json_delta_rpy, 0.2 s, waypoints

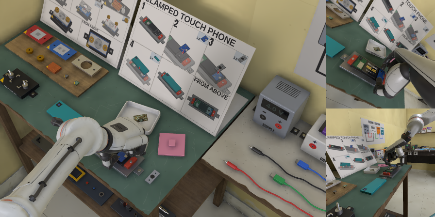R 490 268 27, 0 -1 -100, 98 19 -1, 19, tips 24 38 154, 24 94 156, 9 63 91, -14 60 81, -31 58 74. Camera 179 -301 1050, 39 48 -78, 78 -63 0

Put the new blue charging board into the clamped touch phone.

{"arm": {"position": {"x": -0.3, "y": -0.1, "z": -2.4}, "grip": 0.03, "thumb": {"thumb_x": -0.3, "thumb_y": 3.4, "thumb_z": -1.0}, "index": {"index_x": 0.0, "index_y": -3.0, "index_z": -1.0}, "middle": {"middle_x": 0.0, "middle_y": -0.4, "middle_z": 0.2}, "ring": {"ring_x": -0.4, "ring_y": -0.5, "ring_z": 0.1}, "little": {"little_x": 0.5, "little_y": 0.0, "little_z": -0.1}}}
